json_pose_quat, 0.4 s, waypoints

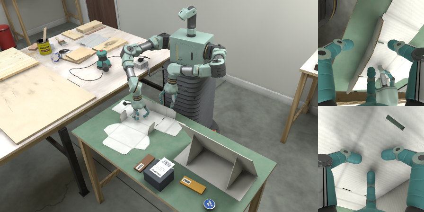R 591 -86 8, 3 7 -100, -100 3 -3, 40, tips 0 -27 132, 29 12 135, -23 13 133. L 465 67 98, 22 -4 -97, 61 79 11, 73, tips 0 44 147, 39 -23 146, -39 -22 146. Base. Camera 1721 837 1236, -65 -44 -62, -53 85 -4
{"right": {"position": [0.591, -0.086, 0.008], "rotation": [0.035, -0.697, 0.717, 0.015], "gripper": 0.040, "thumb": [0.000, -0.027, 0.132], "index": [0.029, 0.012, 0.135], "middle": [-0.023, 0.013, 0.133]}, "left": {"position": [0.465, 0.067, 0.098], "rotation": [0.114, 0.327, 0.938, 0.017], "gripper": 0.073, "thumb": [0.000, 0.044, 0.147], "index": [0.039, -0.023, 0.146], "middle": [-0.039, -0.022, 0.146]}, "base": [0.000, 0.000, 0.000]}

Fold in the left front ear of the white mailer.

{"right": {"position": [0.565, -0.092, 0.007], "rotation": [0.046, -0.695, 0.717, 0.000], "gripper": 0.043, "thumb": [0.000, -0.027, 0.133], "index": [0.030, 0.016, 0.136]}, "left": {"position": [0.466, 0.103, 0.093], "rotation": [0.097, 0.530, 0.841, 0.048], "thumb": [0.000, 0.044, 0.146]}}
